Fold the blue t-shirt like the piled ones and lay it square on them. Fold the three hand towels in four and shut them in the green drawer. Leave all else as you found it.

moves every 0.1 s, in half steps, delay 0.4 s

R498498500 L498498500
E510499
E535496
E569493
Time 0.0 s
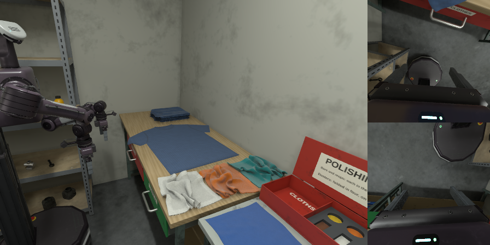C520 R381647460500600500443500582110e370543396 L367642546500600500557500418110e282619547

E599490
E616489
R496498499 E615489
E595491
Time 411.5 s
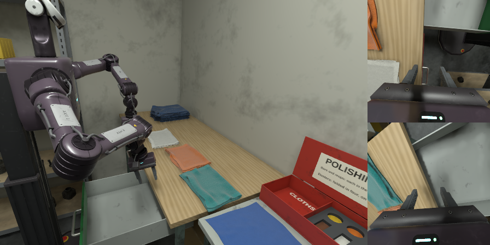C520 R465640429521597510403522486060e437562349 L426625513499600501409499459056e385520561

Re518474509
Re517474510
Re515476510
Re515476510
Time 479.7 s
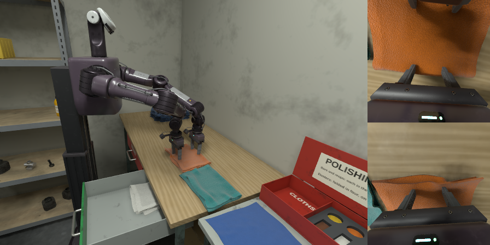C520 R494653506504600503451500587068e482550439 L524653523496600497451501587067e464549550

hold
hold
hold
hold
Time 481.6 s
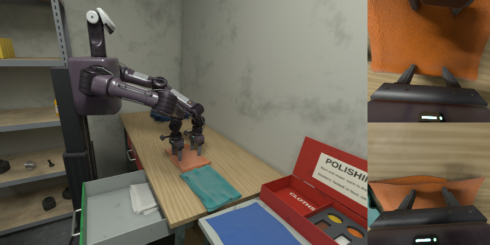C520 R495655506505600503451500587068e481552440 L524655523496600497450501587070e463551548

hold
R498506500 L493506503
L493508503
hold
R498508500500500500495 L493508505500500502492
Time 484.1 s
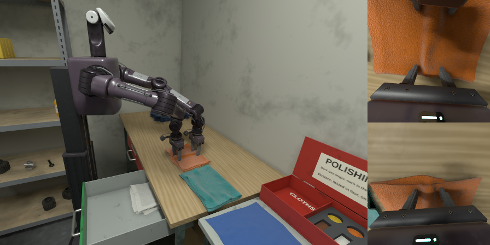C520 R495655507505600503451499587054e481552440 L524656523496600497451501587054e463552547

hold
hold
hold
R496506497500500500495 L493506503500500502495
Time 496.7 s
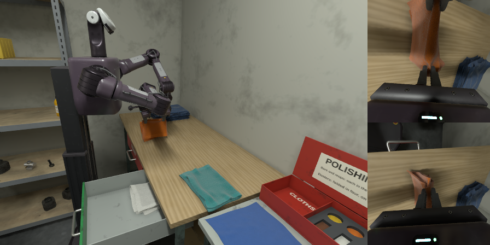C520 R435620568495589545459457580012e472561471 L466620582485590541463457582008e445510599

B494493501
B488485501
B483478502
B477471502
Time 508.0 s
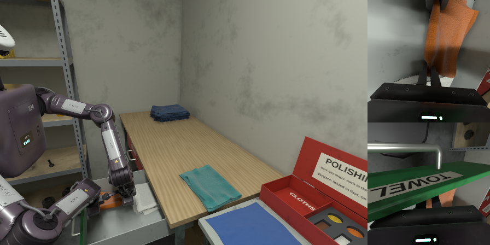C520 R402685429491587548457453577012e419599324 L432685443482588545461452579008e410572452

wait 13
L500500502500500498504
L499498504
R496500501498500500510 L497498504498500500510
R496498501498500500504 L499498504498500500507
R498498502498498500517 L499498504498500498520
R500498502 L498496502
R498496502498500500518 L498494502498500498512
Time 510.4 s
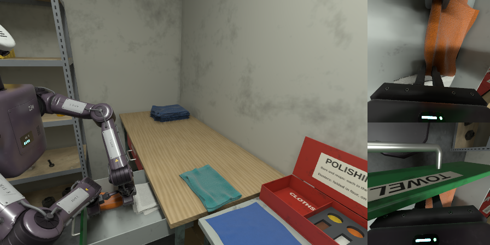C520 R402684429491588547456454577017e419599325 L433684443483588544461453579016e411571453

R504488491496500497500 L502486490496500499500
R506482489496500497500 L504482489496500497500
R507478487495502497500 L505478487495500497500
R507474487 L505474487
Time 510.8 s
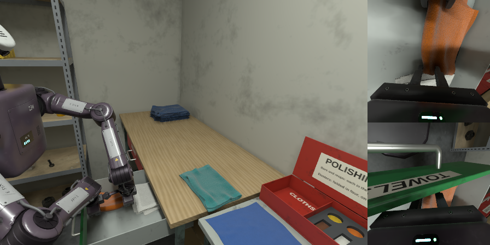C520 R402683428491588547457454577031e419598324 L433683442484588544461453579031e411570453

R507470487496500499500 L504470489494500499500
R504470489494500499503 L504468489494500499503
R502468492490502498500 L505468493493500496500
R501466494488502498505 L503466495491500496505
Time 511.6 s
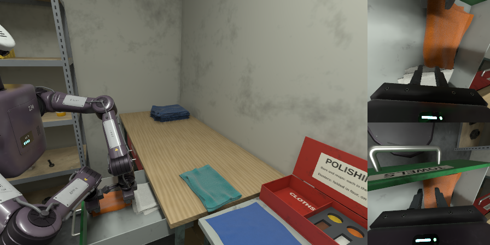C520 R405673423494591541456461581031e422593322 L436673437486592537460461583034e412562457

R501456496486502497500 L508456500489500496500
R501456496486500497505 L508456502488500498505
R499460494488496498500e522458535 L507460504488496498500
R501462494488492498503e526440532 L507462505491492496503
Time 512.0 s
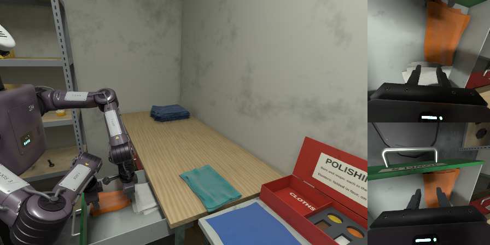C520 R405665421497595532456469585040e426588328 L438665436489595529459469586040e411555465

R503464495490488498500e521440529 L506464509493486496500
R503464495490484498500e518440524 L506464513493482496500
R505464495490482498500e514440523 L504464519493480495500
R507466495492480498505e511436516 L504466523493480495505
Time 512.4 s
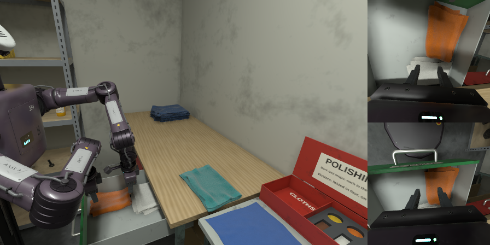C520 R406656420499597524455478587045e430582335 L440656436491598520457478588045e410549474

R507468493492480498500e507436516 L502468529493482495500e482484539
R507468493492480498500e505442515 L502468531493482496500
R509470494492484498500e502450511 L502470529495482497500
R509476494492486498500e500460512 L503476527496484497500
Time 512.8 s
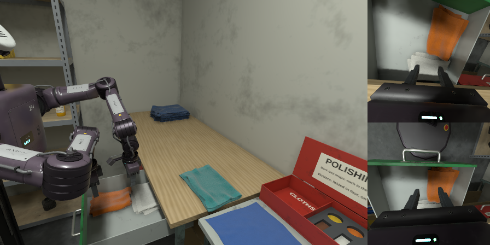C520 R407648419498599516446486583048e434568341 L442648439493599513446485583048e407545482

R507482495494490499500e498468512 L500482520496490497500
R503488496496494499503e499474506 L500490512498494498503
Re500486502 L499494506
R498498498500498500500 L498496500500498500500
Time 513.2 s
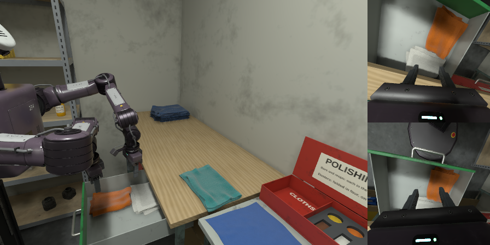C520 R409641418498599510434491575053e435556344 L443641446495600507434491575053e402541491

hold
hold
hold
hold
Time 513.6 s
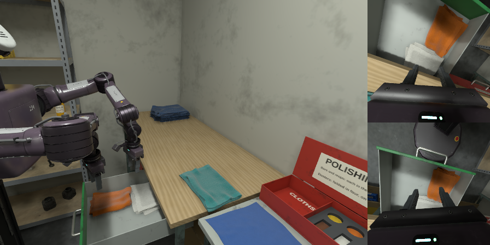C520 R411639417498600507430494571053e435550346 L443639449496600505430493571053e399540495

hold
hold
R498498498 L503498496
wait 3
B501499501
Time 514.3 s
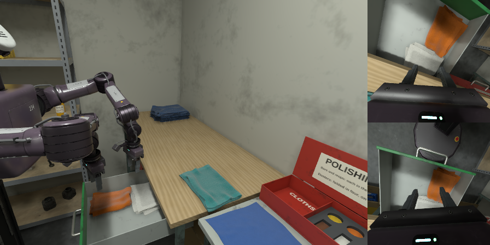C520 R411639417498600507430494571056e435550346 L443639449496600505430493571056e399541495

B505495505
B512489511
B520482518
B527475525
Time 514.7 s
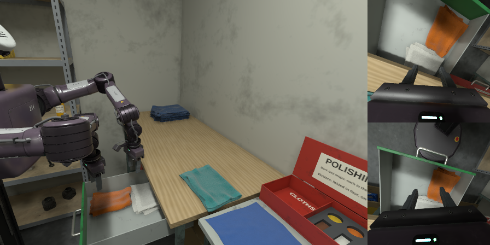C520 R411639417498600507430494571056e435550346 L443639449496600505430493571056e400541494

B534469531
B539465536
B543461540
B546459543
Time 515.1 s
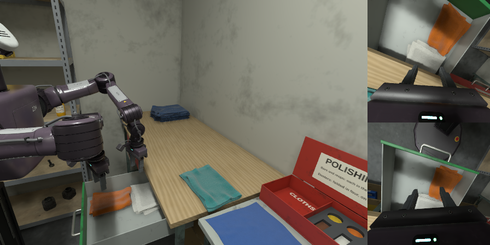C520 R417638416498600506427494568056e442550346 L448638449496600505427494568056e402541493

B549458545
B550457545
B549457544
B547458543
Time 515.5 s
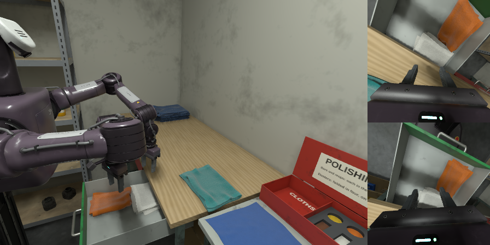C520 R436639414497600506420494559056e467550347 L463639450495600504420493559056e411541489

L496498498 B544461541
B539465537
B534470531
B528475526
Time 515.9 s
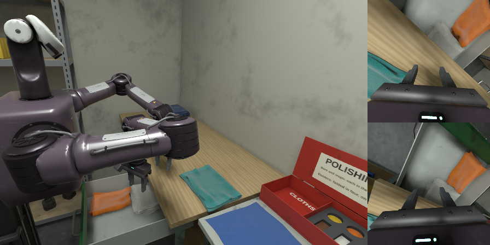C520 R458639415496600506412493548056e498550353 L480639455494600504412493547056e423541486

B521481520
B513487513
B506494506
hold
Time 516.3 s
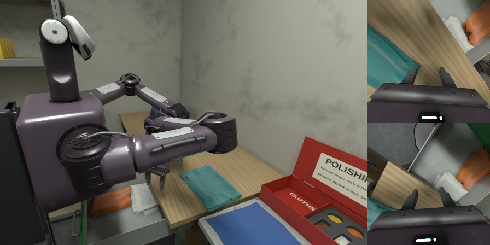C520 R475639417495600505408493538056e523550361 L493639459494600503408493538056e434541485

hold
hold
hold
hold
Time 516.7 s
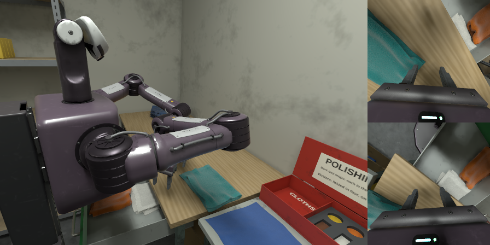C520 R480639419495600505407493535056e532550365 L497639461494600503406493535056e437540485

hold
hold
hold
hold
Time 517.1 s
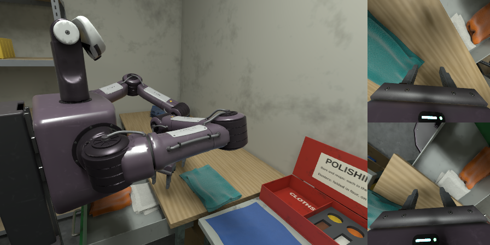C520 R480639419495600505407494535056e532550365 L496639462494600503406493535056e437541485

R502498497500498500500 L500498500500498500500
R510498497500496500500e499484494 L502498501500496500500
R518498496500492500500 L503498502500492500500
R526496492500488497503 L505496504501488498503
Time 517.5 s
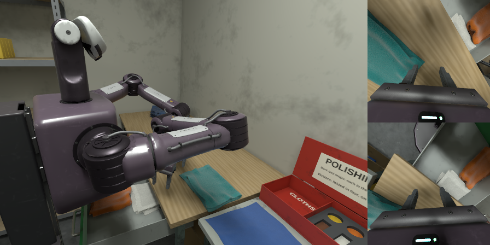C520 R480639419495600505407494535056e532550365 L496639461494600503406493535056e437541485

R531494491500484497500 L508494506500484497500
R537494490498480499505e505476476 L509494509500480497504
R544494490498478499500 L509494509500478497500
R549494491500476497507 L507494508500476497507e506494495
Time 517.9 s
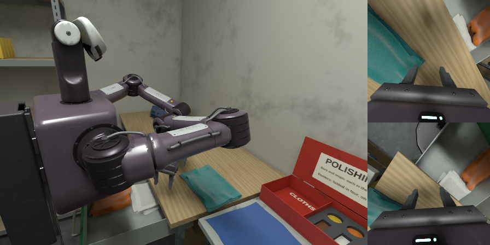C520 R483638418495600505405494531056e532547363 L497638462494600502405493530056e437541485

R548496493500476497500 L508494506500476497500
R549496494500476497500 L508494506501476498500
R548496495498476496500 L506496505500476497500
R548494498498476496504 L505496504500476497504
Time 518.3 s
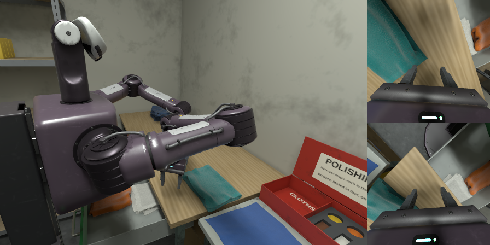C520 R492637417496600503401495516063e533543358 L499637464496600501401495515063e437542485

R546496499500476497500 L505496504500476497500
R546496501500476497500 L503496502500476497500
R546496501500476497500 L502496501500476497500
R545498503500476497503 L502498501501476498503
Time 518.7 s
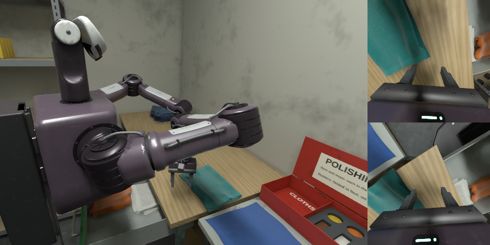C520 R503637416498600502400498497067e534541353 L501637466497600500400497497067e437541485

R544498507498474499500e494490508 L500498500501474498500e504494498
R543498512498472499500 L500498497500472497500e501484496
R543498512500470497500 L498498493500470497500
R543500512500468497500 L495500489500468500500
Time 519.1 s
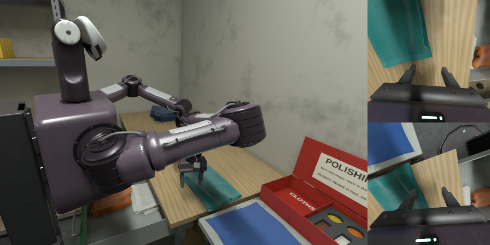C520 R514636417499600501402499479070e535540350 L502636466499600500402499478070e436543486

R545500516501466498500 L496500485500466500500
R547500517500466500500 L498500479500466500500
R550500517500466500500 L498500476500468500500
R549500518500466500500 L497500473500468500500e511496491
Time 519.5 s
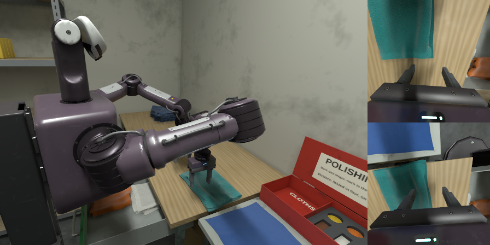C520 R524636419500600500409500458070e534538352 L503636466500600500410500457070e436541486

R546498519501466498500 L498500472500466500500e515488486
R544498517501466498500 L500500470500466500500e518494486
R541500518500466500500 L500500470500466500500
R539502518500466500500 L500502470500466500500
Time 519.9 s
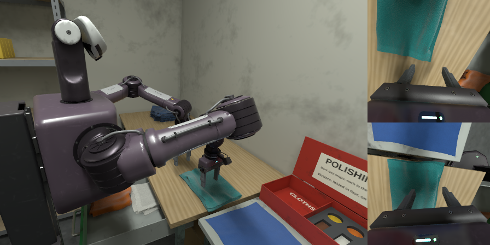C520 R535637423500600500423499436070e533537354 L503636462500600500423500436070e436543486

R536502519501466498500 L503502472500466500500e517500487
R531500518501468498500e493514527 L506500472500468500500e520492483
R527500514500468500500e493518527 L506500475500468500500e519498484
R521502515500470500500e493520527 L509502477500470500500
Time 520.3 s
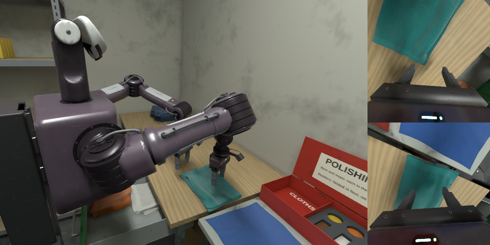C520 R544637428499600500443499418070e531536360 L503637455500600500443500418070e439542484

R519502519500472500500e492522529 L511502478500472497500
R515502523502472501500e487522538 L512502477500472497500
R514502525500472503500e483522540 L512502477501472498500
R511502525500472500500e481526543 L513502475500472500500e521504481
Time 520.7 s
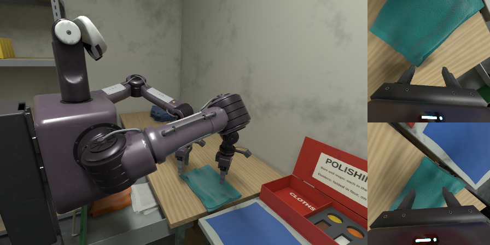C520 R551637432500600500465500406070e529538365 L505637450500600500465500406070e442541481

R507504528500472500500 L514502473498472499500e521494478
R504504525502474501500 L513504475500472497500e519498481
R502502524502474501500 L512504477500474497500
R501504523500472500500e473534544 L511504478500474497500
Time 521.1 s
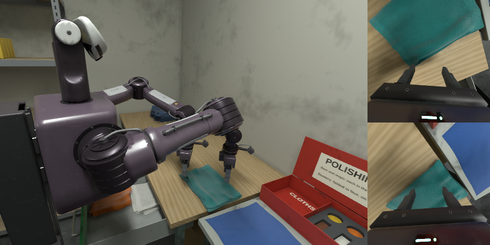C520 R555638438498600500485500401070e527542371 L508638445501600500485501401070e446543479

R497504520500472500500 L511504481501472498500
R494506515500474503500 L511504481501474498500
R493504510500478500500 L510506483501478496500
R490504507500482500500 L509506487501482496500
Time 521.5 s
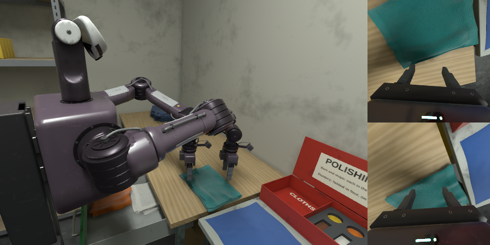C520 R557639444497600500509500400070e522547381 L512639439503600500509500400070e450544475

R489506505500484500500 L511504488502484494500
R492506504500486500500 L514506491502486494500
R490506503500488500500 L515508493502488494500
R490506503500488500500e485524517 L518506496502488494500
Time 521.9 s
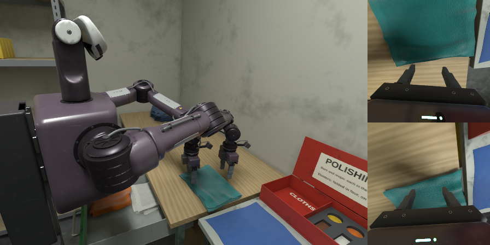C520 R556641447497600499525500403070e519549385 L514641436504600501525500403070e452546473

R490508503500488500500 L517506497502488494500
R492506501501490498500 L513506499502490494500
R495498496500500500500 L498498499500500500500
hold
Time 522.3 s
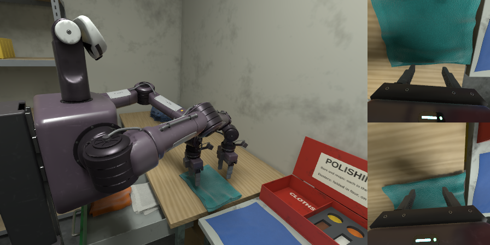C520 R555642449496600499535500406070e517550387 L518642435508600503535500406070e454548471

hold
R496498495
hold
hold
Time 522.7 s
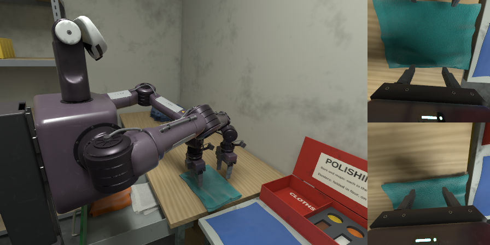C520 R554643450496600498538500408070e516552388 L520643434510599504538500408070e455549470

R498498493 B500500501
R497498490500502500500 L498498496500502500500 B500498504
R499498487500504500500 L499498494500504500500 B500496507
R503498482500504500500 L502498491500504500500 B500494510
R504498478500506500500 L504500488500506500500 B500493513
R504500475500506500500 L505500486500506500500 B500492517
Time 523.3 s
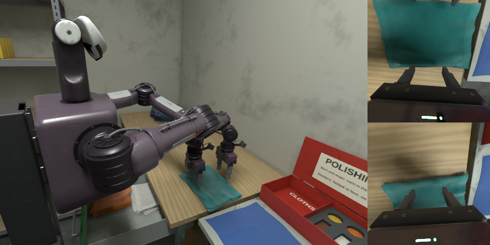C520 R554643450496600498538500408070e516552388 L519643435509599504538500408070e455549470

R505500474500508500500 L504498485500508500500 B500491519
R507498472500508500500 L504498485501508498500 B500490520
R507498472500508500500 L504498485501508498500 B500489521
R508498472501508498500 L503498484500508500500 B500489522
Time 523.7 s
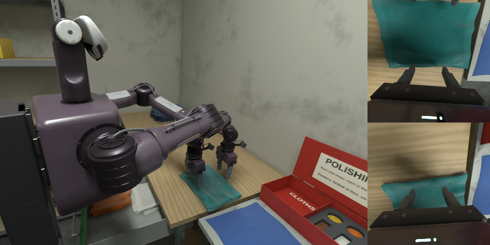C520 R554643449496600498538500407070e519551387 L520643434509599504538500407070e454549468

R507498471500508500500 L503498484500508500500 B501489521
R507498471500510500500 L505500486500508500500 B501490520
R506500476500508500500 L505500489500508500500 B500490520
R507500479500508500500 L503500489500508500500 B500491518
